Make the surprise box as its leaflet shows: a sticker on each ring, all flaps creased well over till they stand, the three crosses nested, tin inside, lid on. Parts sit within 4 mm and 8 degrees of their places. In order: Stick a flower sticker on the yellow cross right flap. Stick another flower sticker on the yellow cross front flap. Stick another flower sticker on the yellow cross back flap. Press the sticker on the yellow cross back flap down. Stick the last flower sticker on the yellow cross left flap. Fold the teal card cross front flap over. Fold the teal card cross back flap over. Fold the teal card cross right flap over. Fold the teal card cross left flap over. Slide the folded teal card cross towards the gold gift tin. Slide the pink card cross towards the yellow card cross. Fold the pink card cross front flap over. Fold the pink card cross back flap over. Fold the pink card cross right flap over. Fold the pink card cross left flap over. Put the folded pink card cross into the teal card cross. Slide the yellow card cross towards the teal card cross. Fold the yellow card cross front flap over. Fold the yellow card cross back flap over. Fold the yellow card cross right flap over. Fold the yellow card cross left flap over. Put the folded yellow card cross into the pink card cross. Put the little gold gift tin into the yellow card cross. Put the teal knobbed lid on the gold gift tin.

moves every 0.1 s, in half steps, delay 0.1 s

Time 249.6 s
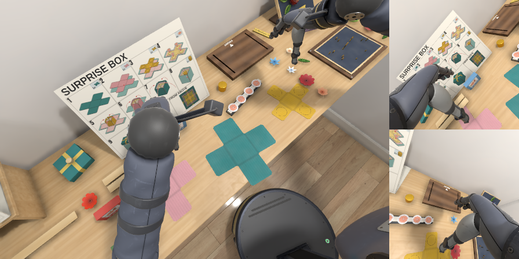C566 R564609365500600500464500593096t515488623i521606624m504606625r487607622l472604602e649590338 L480611301500600500536500407096t515512623i521394624m504394625r487393622l472396602e472609215

hold
Rm500498500
Ri498500500m500481499r500489501l500498501
Ri496500500m500456485r500458494l502476507
Ri495500500m502446462r502437467l506446496
Rm502461457r503451448l507440468
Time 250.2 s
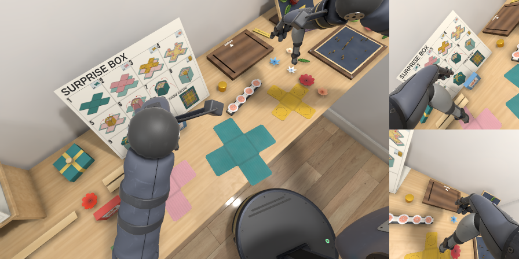C566 R564610365500600500464500593085t515488623i518605624m504570616r487575619l473587608e649590338 L480611301500600500536500407096t515512623i521394624m504394625r487393622l472396602e472609215

Ri498500500m502484471r502479458l505464455
Rl501490466
Rm500499494l500501485
Rt500501500i500499500m500500495r500501495
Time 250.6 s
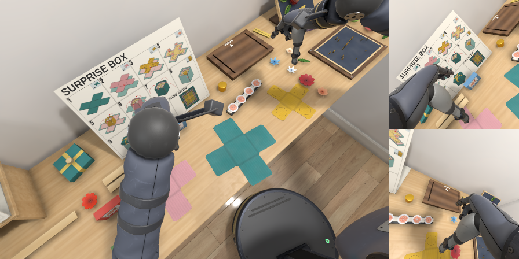C566 R564610365500600500464500593072t515488623i515605624m506544579r490539570l478538564e649590338 L480611301500600500536500407096t515512623i521394624m504394625r487393622l472396602e472609215

R503522508500494500500t500509501i500491501l501501497
R504558522500484500500t500514501i500488501
R506582532500478500500t500514499i500485495l500500499
R506586534500476500500t500512493i500486489
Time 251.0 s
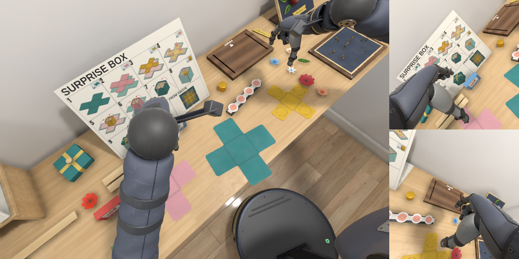C566 R564618368500600500457500590055t515499624i515594625m506544574r490540566l479539560e651593337 L480611301500600500536500407096t515512623i521394624m504394625r487393622l472396602e472609215

R508584533500476500500t500513485i500488484
R506582532500476502500t501512491i500497500
R506584530500476502500t500512497i501490498m500500497r500500498l501500498e519532491
R506586528502476500500t500501495i500498495m501500500r500500501l501500500e515528491
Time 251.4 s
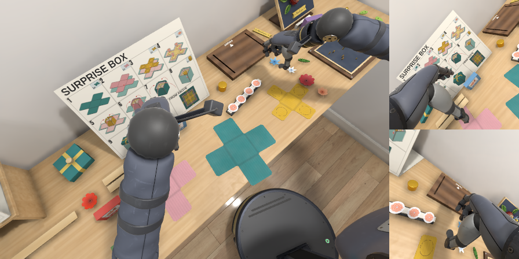C566 R566637376500600499441501580031t516516613i515581616m506544574r490540566l478539559e657603335 L480611301500600500536500407096t515512623i521394624m504394625r487393622l472396602e472609215

R506586526502478500500t500504496i501494496m500500499r500500499l500500499
R504586522500478500500t500511496i501490498m500500497r500500497l500501498
R503576514500482502500t500497501i500501499m500500501r500501500l500500501
R502560506t501503498i501497495m500500499r500500499l501500500
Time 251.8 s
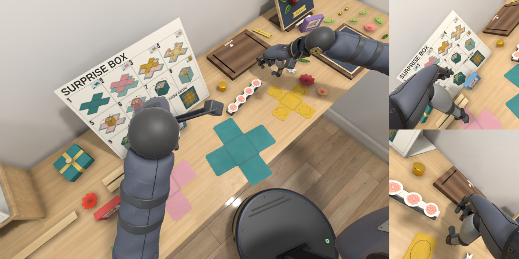C566 R567656381501600500428501569017t515525609i517569611m506544571r490540564l479540558e658610333 L480611301500600500536500407096t515512623i521394624m504394625r487393622l472396602e472609215

R500544500t500491498i499509498m500500503r500500502l500500502
R498530498l500500501
R500518500
hold
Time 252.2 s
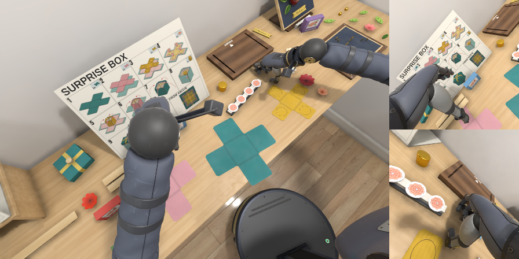C566 R567665381500600500426500568029t516516607i516577608m506544574r490540566l479539559e658614331 L480611301500600500536500407096t515512623i521394624m504394625r487393622l472396602e472609215

hold
R496470494i500501500
R487442487
R474440476
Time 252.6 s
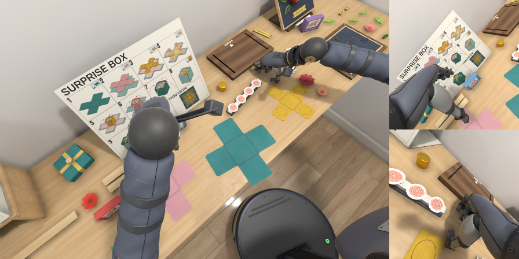C566 R566661381500600500426500568031t516515607i516579608m506544575r490540566l479539560e658614331 L480611302500600500536500407096t515512623i521394624m504394625r487393622l472396602e472609215

R463460463e478484508
R457492457e470494504
R459516461
R476522476
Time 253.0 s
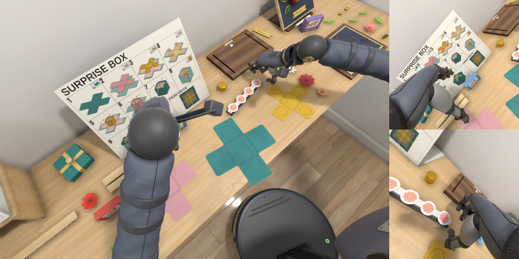C566 R557656371500600500426500568031t516515607i516579608m506544575r490540566l479539560e652612333 L480611301500600500536500407096t515512623i521394624m504394625r487393622l472396602e472609215

R493516492
hold
hold
R500500500
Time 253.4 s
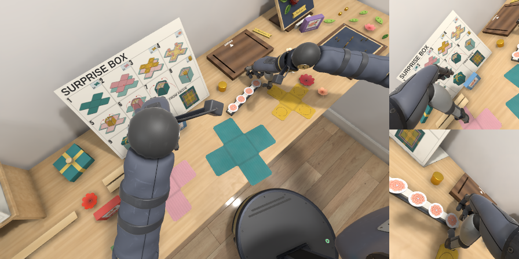C566 R556658370500600500426500568031t516515607i516579608m506544575r490540566l479539560e652613332 L480611301500600500536500407096t515512623i521394624m504394625r487393622l472396602e472609215

hold
R500502500
R502504504
R504508506
R502512504
R500514502
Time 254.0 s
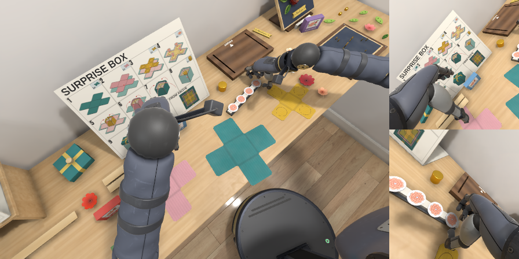C566 R556659371500600500426500568031t516515607i516579608m506544575r490540566l479539560e652613332 L480611301500600500536500407096t515512623i521394624m504394625r487393622l472396602e472609215

R500510500
hold
hold
hold
Rt501508499i501491500
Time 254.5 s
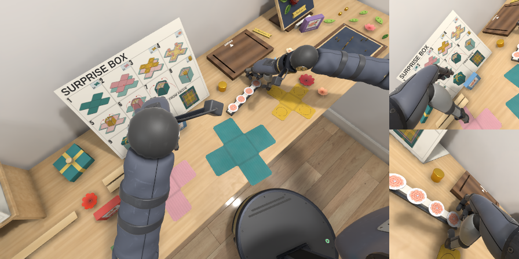C566 R556661371500600500426500568031t516515607i516579608m506544575r490540566l479539560e652614331 L480611301500600500536500407096t515512623i521394624m504394625r487393622l472396602e472609215

Rt502512499i502488500
Ri501489499
Rt501508500i500499500
Rt499497499i500498499m500500499
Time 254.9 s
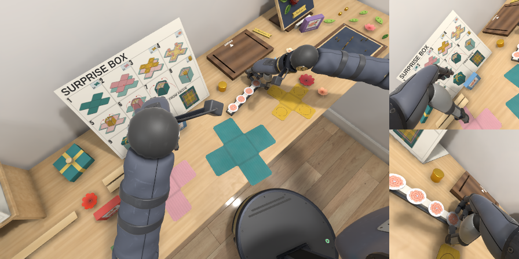C566 R556661371500600500426500568019t517523607i517570608m506544575r490540566l479539560e652614332 L480611301500600500536500407096t515512623i521394624m504394625r487393622l472396602e472609215

Rt500499498i501495498m500500497r500500498l500500498
Rr500500497
Rt500502499i501494498m500500497r500500497l501500497
Rt500504500i501494499m500500497r500500497
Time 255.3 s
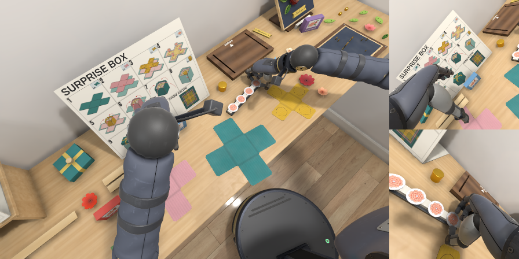C566 R556661372500600500426500568020t517522606i517569607m506544572r490540563l478539558e652614332 L480611302500600500536500407096t515512623i521394624m504394625r487393622l472396602e472609215

Rt500504499i501493498m500500497r500500497l501501498
Rm500500497r500500497l501501498
Rm500500497r500500497l500500498
Rm500500497l500500498
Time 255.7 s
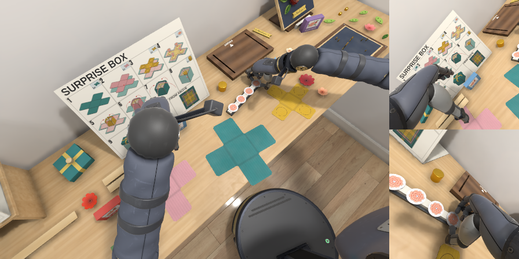C566 R556661372500600500426500568019t517523606i517570608m506544567r490540560l479540554e652614332 L480611301500600500536500407096t515512623i521394624m504394625r487393622l472396602e472609215

Rm500500497r500501497l500500498
R500500500
R500496500m500501498l500501498
R500488498
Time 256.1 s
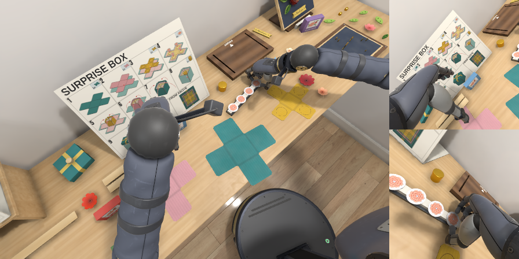C566 R556661372500600500426500568019t517523607i517570608m506544564r490541557l479540552e652614332 L480611301500600500536500407096t515512623i521394624m504394625r487393622l472396602e472609215

R500476500m500501498r499501499
R518470497
R547466491
R571474485r500502499l500501500
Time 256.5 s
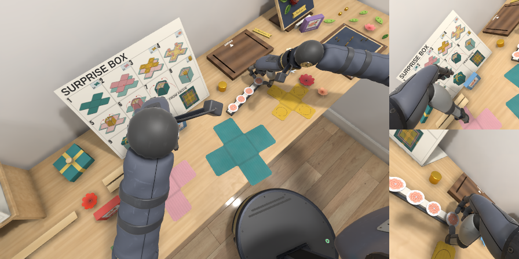C566 R561655370500600500427500568020t517523607i517570608m506545562r490542556l478541551e657612332 L479611301500600500536500407096t515512623i521394624m504394625r487393622l472396602e472609215

R583488484
R587498484
R585500482e583490484
R583502482
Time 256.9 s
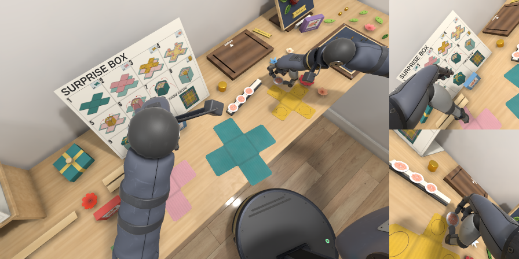C566 R577653367499600501427499568020t517523607i517570608m506545562r490543556l478542551e671612331 L480611301500600500536500407096t515512623i521394624m504394625r487393622l472396602e472609215

R585502482
R577520484
R559548488
R538550493
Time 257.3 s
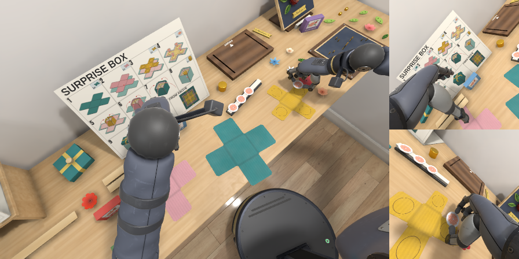C566 R595657364499600501427499568020t517523607i517570608m506545562r490543556l478542551e689610325 L480610301500600500536500407096t515512623i521394624m504394625r487393622l472396602e472609215

R516524497
hold
hold
hold
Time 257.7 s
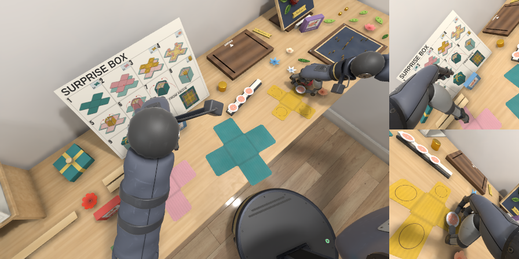C566 R598661363500600500426500568020t517523607i517570608m506545562r490543556l478542551e693612322 L480611301500600500536500407096t515512623i521394624m504394625r487393622l472396602e472609215

R500508502t499502499i501494498
R502516504t499501499m500500501r500500501
R502516502i501495499m500499502r500499502l501499501
R500510500t500501499i501496499m500499503r500499502l501499502
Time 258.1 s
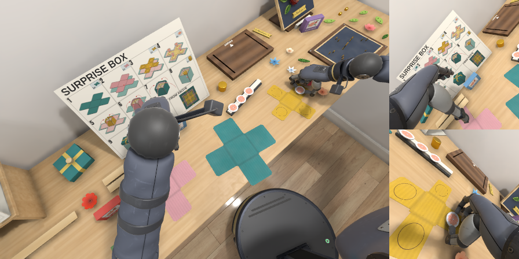C566 R598664363500600500426500568020t516522607i517569608m506545563r490543556l478542551e693612322 L480611301500600500536500407096t515512623i521394624m504394625r487393622l472396602e472609215

R500504500t500500499m500499503r500499502l501499502
Rm500500503r500499502l500499502
Ri500497499m500500503r500499502
Rr500499502l500500502
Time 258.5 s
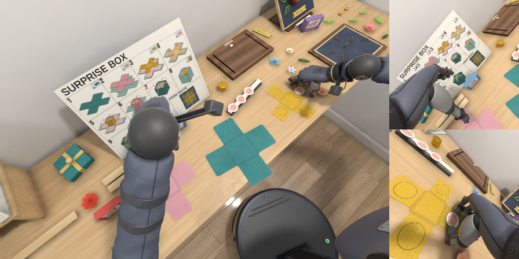C566 R598664363500600500426500568020t517521607i517569608m506544567r490542559l478540554e693613322 L480611301500600500536500407096t515512623i521394624m504394625r487393622l472396602e472609215

Ri500498499r500500501
Ri500499500m500500499r500500499l500500499
Rt500499500i500501500l500500499
Rt500497500i500502500
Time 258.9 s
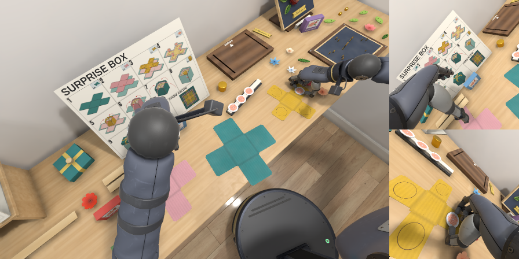C566 R598664363500600500426500568020t517521606i517569608m506544568r490541560l478540554e693613322 L480611301500600500536500407096t515512623i521394624m504394625r487393622l472396602e472609215

Rt499496500i500504500
Rt499493503i499510500m500500503r500500502l500500502
Rt499496501i499508500m500500505r500498503
Rm500500505r500498503
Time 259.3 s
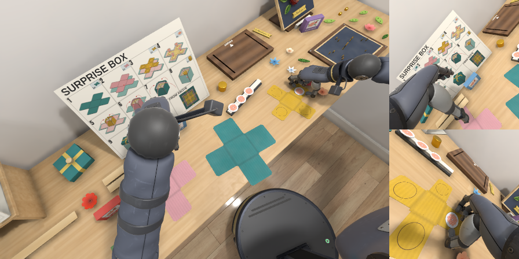C566 R598664363500600500426500568030t516515608i516576608m506544569r490541560l478540555e693613322 L480611301500600500536500407096t515512623i521394624m504394625r487393622l472396602e472609215

Rm500500504r500499503l501500502
R500494500
R504488496498500498500r500500502l500500502
R519488481493500492500
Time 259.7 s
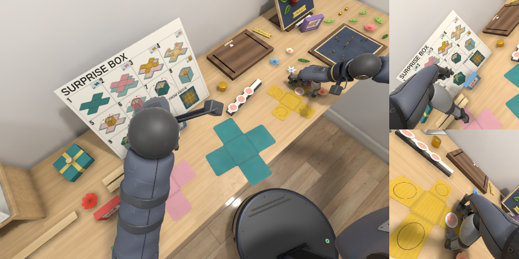C566 R598664363500600500426500568031t515515607i516579608m506544574r490539564l478540557e693613322 L480611301500600500536500407096t515512623i521394624m504394625r487393622l472396602e472609215

R530492468489500487500r500501501
R522504474491500491500r500501502l501499501
R507516491l501499501
R500514500
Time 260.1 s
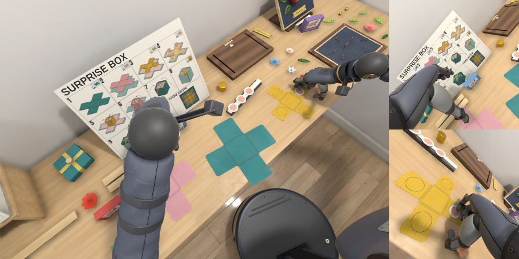C566 R603664358506600494427508568031t515515607i516578608m506544574r490540566l479539559e695611321 L480611301500600500536500407096t515512623i521394624m504394625r487393622l472396602e472609215

R500504500
R500490500
R496472500
R474452502e481482519
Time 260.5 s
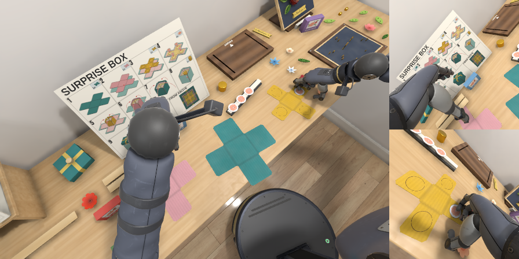C566 R603662358506600494427509568031t515515607i516579608m506544574r490540566l479539559e695611321 L480611301500600500536500407096t515512623i521394624m504394625r487393622l472396602e472609215

R450444504502500502500
R428462505
R412486506502500502500
R406498507504500504500
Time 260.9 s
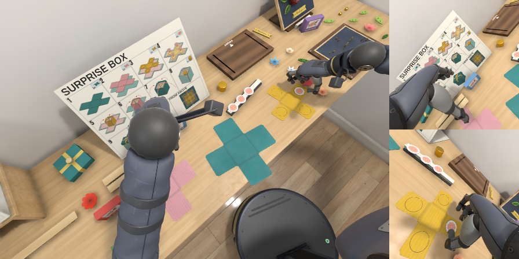C566 R591653359505600495427507568031t515515607i516579608m506544574r490540566l479539559e687609326 L480611301500600500536500407096t515512623i521394624m504394625r487393622l472396602e472609215

R408500507
R410500507502500504500
R410498507504500504500e419502514
R408500505504500504500e417496512
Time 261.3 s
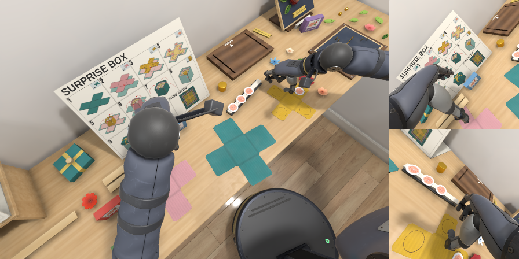C566 R570653361503600497427504568031t515515607i516579608m506544574r490540566l479539559e668612331 L480611301500600500536500407096t515512623i521394624m504394625r487393622l472396602e472609215

R410504505e416502504
R418520506502500504500e423512496
R430534505504500504500e437516491
R460532503
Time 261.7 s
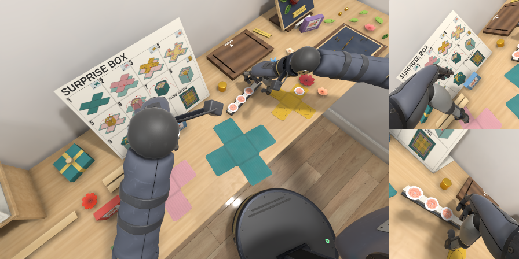C566 R551656362501600499426502568031t515515607i516579608m506544574r490540566l479539559e650612332 L480611301500600500536500407096t515512623i521394624m504394625r487393622l472396602e472609215

R490520501
R502508500
hold
hold
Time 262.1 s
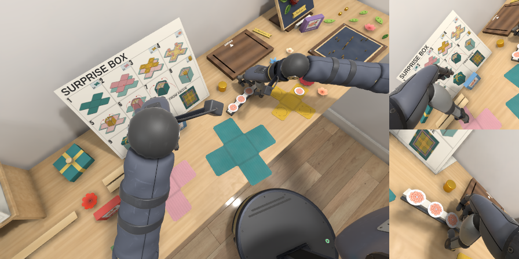C566 R548660362501600500426500568031t515515607i516579608m506544574r490540566l479539559e645615331 L480611301500600500536500407096t515512623i521394624m504394625r487393622l472396602e472609216

hold
R502504500t501503499i501496499
R502508500t502512499i501488499
R502506500i501489500
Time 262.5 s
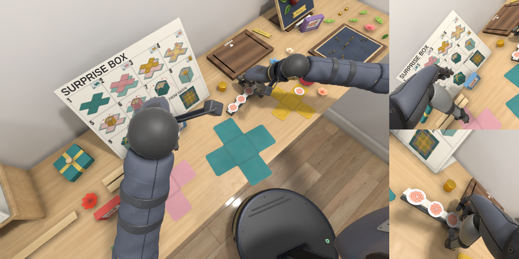C566 R548661362500600500426500568028t516517607i516576608m506544574r490540566l479539559e645615331 L480611301500600500536500407096t515512623i521394624m504394625r487393622l472396602e472609216

Rt501510499i501489500
Rt500502500i500499500
Rt500498499i501497498m500500499r500500499l500500499
Rt500500498i501496497m500500497r500500497l500500497
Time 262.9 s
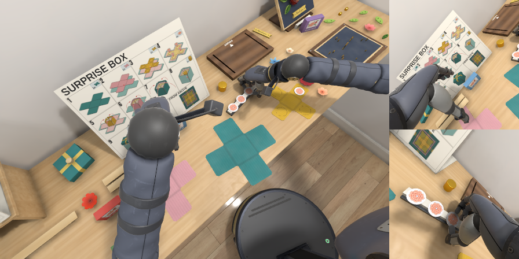C566 R548661362500600500426500568019t517523608i517570608m506544574r490540566l479539559e645615331 L480611301500600500536500407096t515512623i521394624m504394625r487393622l472396602e472609216

Ri501494498
Rt500503499m500500497r500500497l501500497
Ri501494499m500500497r500500497
R502498498t500504499i501493498m500500497r500500497l501501498
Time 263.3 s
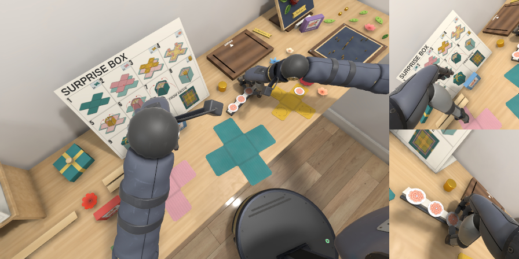C566 R548661362500600500427500568019t517522607i517570608m506544570r490540562l479539555e645615331 L480611301500600500536500407096t515512623i521394624m504394625r487393622l472396602e472609215

R500492498m500500497r500500497l500500498
R500482500m500500497r500500497l500500498
R506474498m500500497l500500498
R531468486
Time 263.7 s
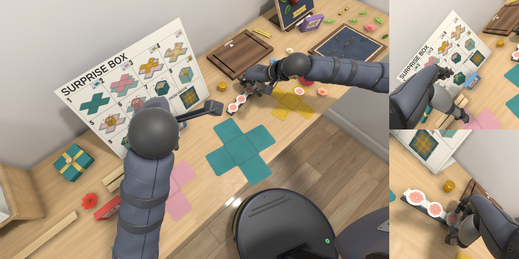C566 R548658362501600500426500568019t517522607i517569608m506544566r491540559l479540553e645614331 L480611301500600500536500407096t515512623i521394624m504394625r487393622l472396602e472609216

R560468476m500501498r499501498l500501499
R580480468
R586494466
R586500466t500504498m500500499r500501499l500501499e587498490
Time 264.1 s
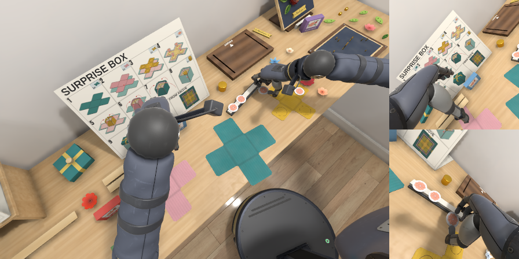C566 R562653357500600501426500568020t517522607i517569608m506545564r490541557l479541552e657614332 L480611301500600500536500407096t515512623i521394624m504394625r487393622l472396602e472609216

R584502464e587494486
R584502464e587494482
R586502466r500502499
R586500466
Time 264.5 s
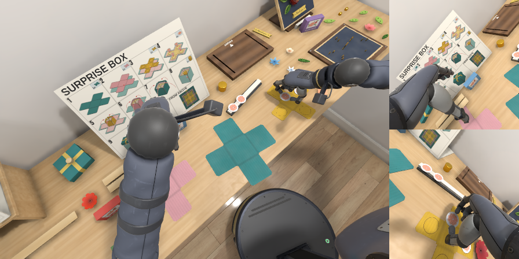C566 R580653349500600501426500568020t517522607i517569608m506545563r490541556l478542551e677613329 L480611301500600500536500407096t515512623i521394624m504394625r487393622l472396602e472609215

R582508466
R568534471
R551554478
R527540488
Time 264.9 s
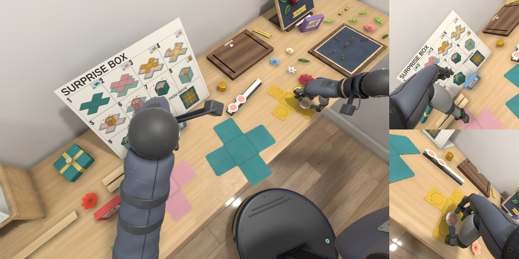C566 R597658342500600500427500568020t517522607i517569608m506545563r490543556l478542551e694612321 L480611301500600500536500407096t515512623i521394624m504394625r487393622l472396602e472609215

R510514497
hold
hold
R498506502
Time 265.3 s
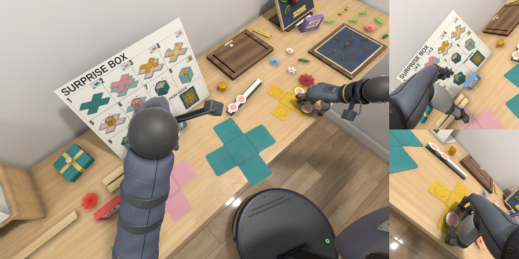C566 R599662341500600500426500568020t517522607i517569608m506545563r490543556l478542551e698613318 L480611301500600500536500407096t515512623i521394624m504394625r487393622l472396602e472609215

R500516502t499502498i501494498
R500516500i501495499m500500501r500500501l500500501
R500508500t500501499m500500502r500499502
Ri501496499m500499503r500499503l501499502
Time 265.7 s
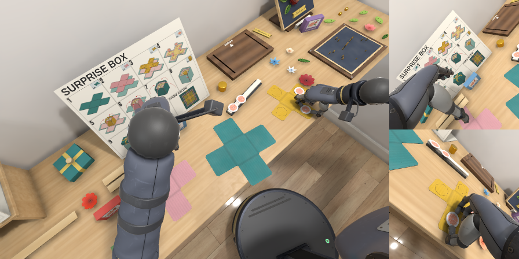C566 R599664342501600500426500568020t517522607i517569608m506545563r490543556l478542551e698614318 L480611301500600500536500407096t515512623i521394624m504394625r487393622l472396602e472609215

Rt500500499m500499503l501499502
Rr500499502l501499502
Rm500500502r500499502l500499502
Ri500498499r500500501l500500501
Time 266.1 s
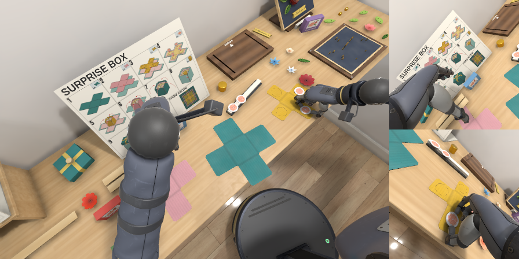C566 R599664342500600500426500568020t517522606i517569608m506544567r490541560l479540554e698614318 L480611301500600500536500407096t515512623i521394624m504394625r487393622l472396602e472609215

Rt500501500i500499500m500500499r500501500l500500499
Rt500499500i500501500m500500499r500501499
Rt500498500i500503500
Rt500496500i500504500r500500499
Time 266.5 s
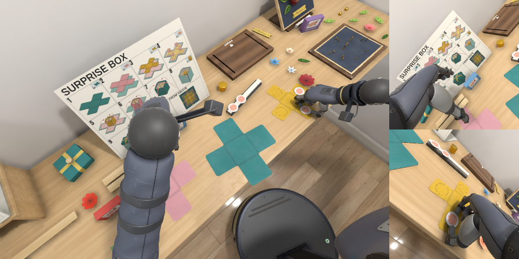C566 R599664341500600500426500568021t517521606i517570608m506544567r490542559l478540553e698614318 L480611301500600500536500407096t515512623i521394624m504394625r487393622l472396602e472609215

Rt499493503i499509500m500500503r500500502l500500502
Rt499496501m500500505l500500503
Rm500500506l500500503
Rr500500502l500500503
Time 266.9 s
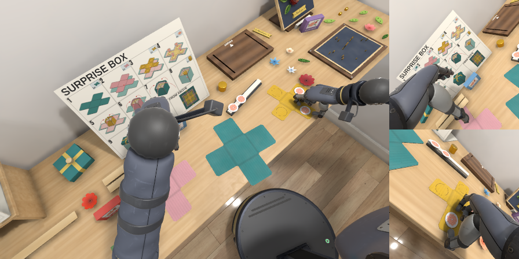C566 R599664341500600500426500568031t516515608i516578608m506544571r490542561l478540556e698614318 L480611301500600500536500407096t515512623i521394624m504394625r487393622l472396602e472609215

R500494500
R502490496m500500501r500500502
R517488481494500494500r499500502l501500501
R530492468487500487500
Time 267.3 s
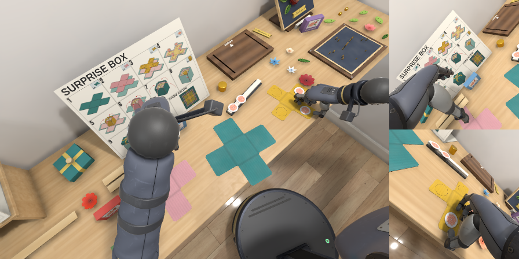C566 R600663340501600499426501568031t516515607i516579608m506544574r490542563l478540558e698613318 L480611301500600500536500407096t515512623i521394624m504394625r487393622l472396602e472609215

R522504476r500499501
R509516491r500499501l500499501
R502514498
R500504500r500499501
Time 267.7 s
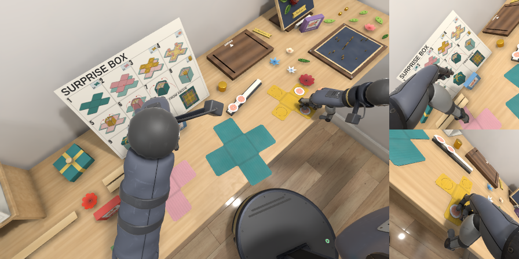C566 R604664336506600495427508568030t516515607i516578608m506544574r490541565l479539559e700612317 L480611301500600500536500407096t515512623i521394624m504394625r487393622l472396602e472609215

R500490500498500498500i499501500
R496472500e497486510
R475452508502500500500e478484524
R451444512502500502500
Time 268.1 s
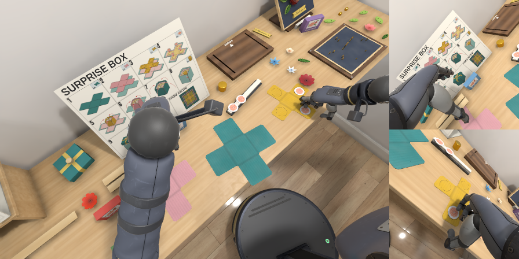C566 R603660337507600494427509568031t516515607i516579608m506544574r490540566l478539560e699611318 L480611301500600500536500407096t515512623i521394624m504394625r487393622l472396602e472609215

R429462517502500502500
R415486522502500502500
R410498525502500502500
R410500525502500504500
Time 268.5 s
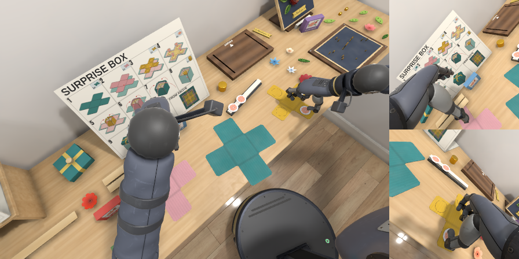C566 R586653341505600496427507568031t516515607i516579608m506544574r490540566l478539560e685612326 L480611301500600500536500407096t515512623i521394624m504394625r487393622l472396602e472609215

R409500523502500504500
R411500523e415502518
R411500523504500504500
R411500523
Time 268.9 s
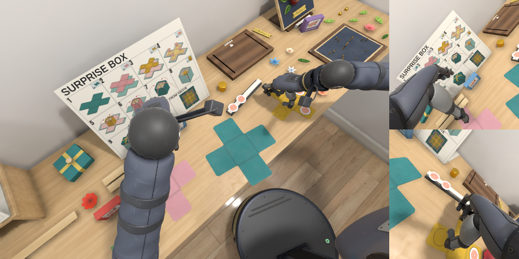C566 R566653346503600497426505568031t516515607i516579608m506544574r490540566l478539560e666614331 L480611301500600500536500407096t515512623i521394624m504394625r487393622l472396602e472609215

R411500523502500504500
R411502523504500504500
R419520520
R431536517502500504500
